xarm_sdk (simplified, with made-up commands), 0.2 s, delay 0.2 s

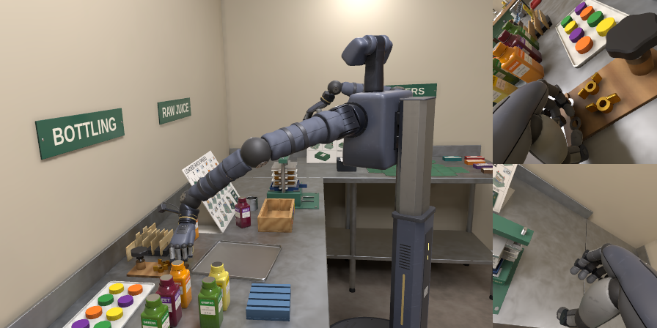R 500 -320 1167, 0 0 -100, 97 26 0, 52, tips 15 13 124, 21 80 125, 4 80 125, -13 81 122, -27 83 109. L 403 695 831, -3 5 -100, 50 -86 -5, 12, tips 17 -28 106, 17 -66 108, 6 -44 74, -10 -40 66, -22 -39 60. Base. Camera -548 1422 1414, 64 -74 -21, -76 -65 -5
right.set_servo_cartesian([500.3, -320.5, 1167.3, 180.0, 0.1, 105.1])
right.set_gripper_position(460)
right.move_thumb(15.4, 13.1, 124.3)
right.move_index(21.0, 80.1, 125.4)
right.move_middle(3.9, 80.1, 125.2)
right.move_ring(-12.7, 81.3, 122.1)
right.move_little(-27.4, 82.9, 109.3)
left.set_servo_cartesian([403.0, 694.7, 831.2, -176.9, -0.1, 30.3])
left.set_gripper_position(102)
left.move_thumb(16.8, -28.2, 105.8)
left.move_index(17.3, -65.9, 108.0)
left.move_middle(6.4, -43.6, 74.5)
left.move_ring(-9.6, -39.9, 66.2)
left.move_little(-21.7, -38.6, 59.8)
base.move(0.0, 0.0, 0.0)

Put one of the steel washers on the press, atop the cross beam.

right.set_servo_cartesian([500.1, -319.8, 1167.5, 180.0, 0.1, 105.1])
right.set_gripper_position(462)
right.move_thumb(15.4, 13.2, 124.4)
right.move_ring(-12.6, 81.4, 122.1)
right.move_little(-27.8, 82.8, 109.2)
left.set_servo_cartesian([402.1, 695.0, 829.1, -176.9, -0.1, 30.3])
left.set_gripper_position(47)
left.move_thumb(17.8, -32.2, 106.8)
left.move_index(18.3, -60.9, 108.1)
left.move_middle(6.3, -43.7, 74.7)
left.move_ring(-9.7, -40.0, 65.6)
left.move_little(-21.6, -38.6, 59.9)
base.move(-0.1, 0.0, 0.0)
